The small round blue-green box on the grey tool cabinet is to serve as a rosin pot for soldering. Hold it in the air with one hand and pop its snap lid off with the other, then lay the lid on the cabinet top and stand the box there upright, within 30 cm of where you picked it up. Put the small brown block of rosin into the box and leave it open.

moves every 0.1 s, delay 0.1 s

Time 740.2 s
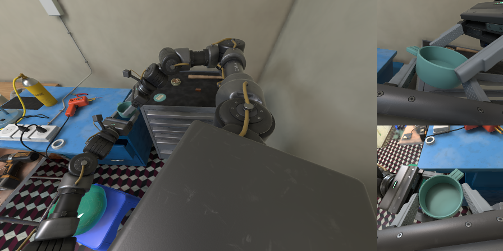C550 R426600363425564485481500598081e539551385 L428607366525502597597500475084e417606236

R500500500 L500500499
hold
hold
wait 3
R502499507 L498499492
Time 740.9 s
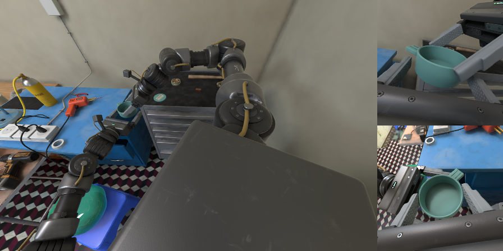C550 R426601363425564485481500598081e540551385 L428607366525502597597500475105e417606236

R505498515 L496499482
R511499525500503500500 L493500474497500501500
R518501531500506500500 L493499470494500502500
R529505537500510500500 L493497472489500502500
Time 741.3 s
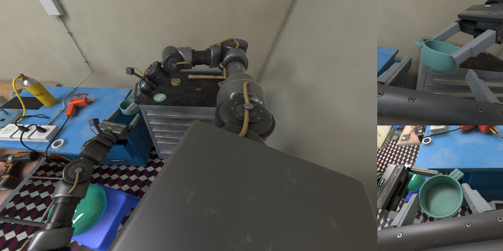C550 R430600371424564488484500599081e546551384 L426607358524505597597500476105e411610227

R537508538500514500500 L495497476485501503500
R541509539500517500500 L495496478482501505500
R541509538500517499500 L495497478481500505500
R541508538501517500500 L494496477481500505500
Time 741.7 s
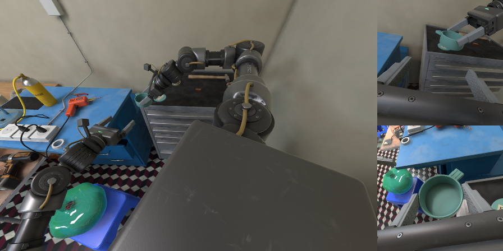C550 R445604387423564503504501600081e561551378 L424606348524528593597500475105e401602223

R541509538501517500500 L494497478482500505500
R541509538500517500500e529499486 L495497482485500504500
R542509539500517500500e526500486 L496498487489500502500
R542509539500517500500e524500486 L498499492494501501500
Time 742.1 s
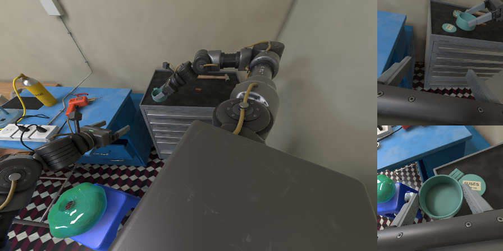C550 R462607404427564522529500596081e574550372 L421604339521550584597500476105e394591225

R541509537500517500500e521499487
R541509536500517500500e518499488 L500500499499500500500
R538510534500515500500e514499490 L500500500
R532519529500513499500e508501495
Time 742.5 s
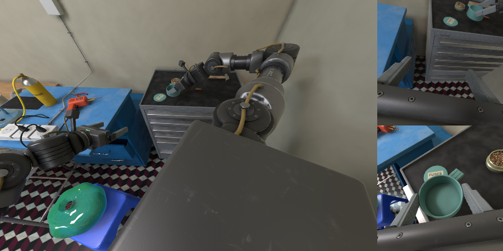C550 R480611419434564539551501586081e582550367 L421604338521553582597500476105e394590225

R525528523500510499500
R514528513501506500500
R505524504
R500516499
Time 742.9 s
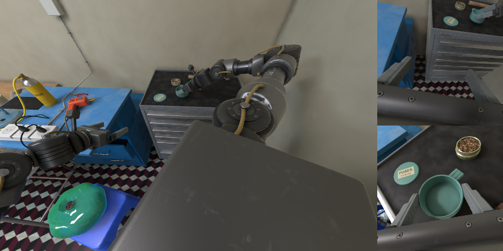C550 R489623427439564547561500579081e581551367 L421604338521553582597500476105e394590225

R500509499500500500524
R500503499
hold
hold
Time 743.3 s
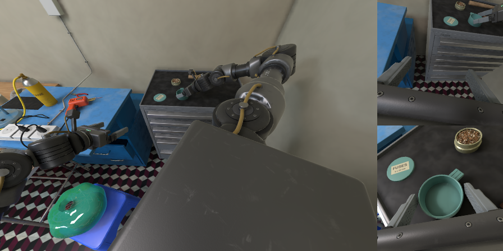C550 R489626427439564547561500579103e580551368 L421604338521553582597500476105e394590225

hold
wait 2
R502488499
R505477498500499500489
R515473502500496499500
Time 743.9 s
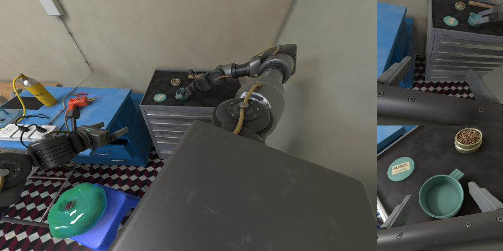C550 R490621427439564547561500579105e582550366 L421604338521553582597500476105e394590225

R526477508499492499470
R539487516499487499500e514497487
R546497521499483498473e510498493
R550501524499482498500
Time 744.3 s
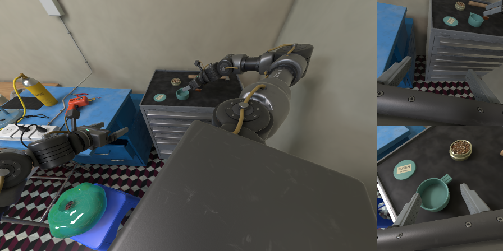C550 R502615431434566537549500587067e588549361 L421604338521553582597500476105e394590225

R548502523499482498485
R539502518499486499500
R528500513500490499500
R514500506500494499500
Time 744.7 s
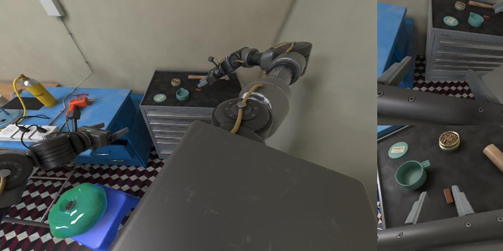C550 R522616441429568520526500596045e584547365 L421605338521553582597500476105e394590225

hold
R500500500500500500500
hold
hold
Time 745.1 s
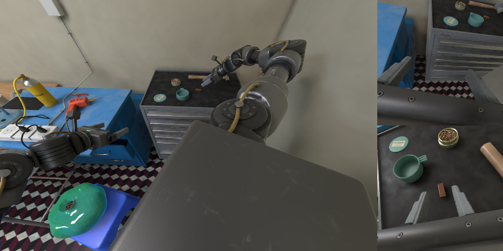C550 R523616441429568518524500597045e583547366 L421605338521553582597500476105e394590225

R496506501
R491513502
R487519502
R486522503
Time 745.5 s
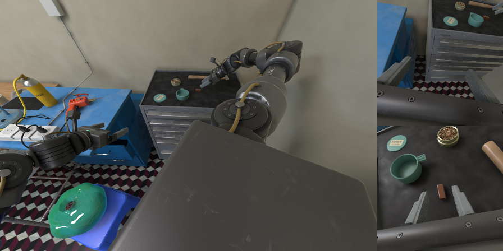C550 R520621442429568518524500597045e581549367 L421605338521553582597500476105e394590225

R487521503
R489517502
R493512501
R497508500500500500467
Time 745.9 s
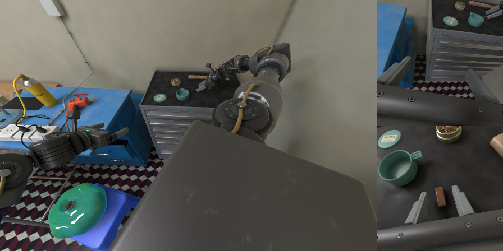C550 R515629443429568518524500597045e576552370 L421605338521553582597500476105e394590225

R499504500
R499501500
R499500500
hold
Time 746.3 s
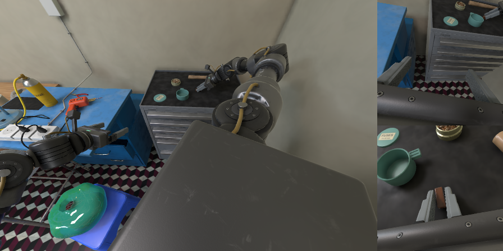C550 R515630443429568518524500597014e575552371 L421605338521553582597500476105e394590225

R500499500500500500497
R500499500
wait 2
R500488499
R499477498500499500500
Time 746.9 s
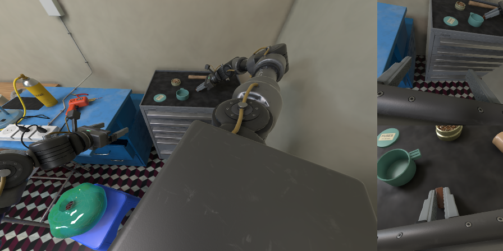C550 R514627443429568518524500597014e576552370 L421605338521553582597500476105e394590225

R494469495500497500500e507493496
R486468491500496500500e506496497
R474477484500495500500
R464488478500493499500
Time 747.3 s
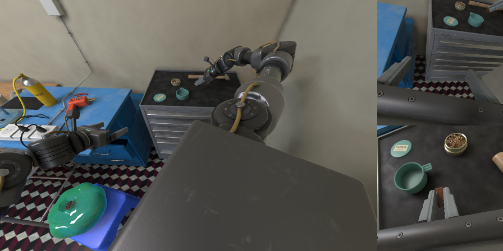C550 R509615439428568514519500598014e578548369 L421604338521553582597500476105e394590225

R457497473500492499500
R456501472500492500500
R463502477500494500500
R473502483499496500500
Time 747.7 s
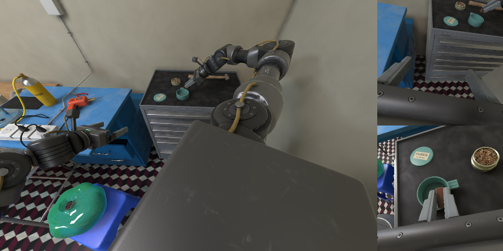C550 R490615428427568506508500600014e575549371 L421604338521553582597500476105e394590225

R486501491
R495500496500499501500
R500499499
hold
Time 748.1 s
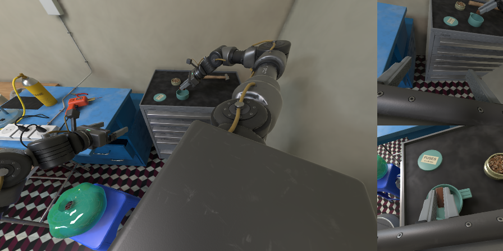C550 R488615426427568505507500600014e574549372 L421604338521553582597500476105e394590225

hold
hold
R499505500
R498511501
R497518501
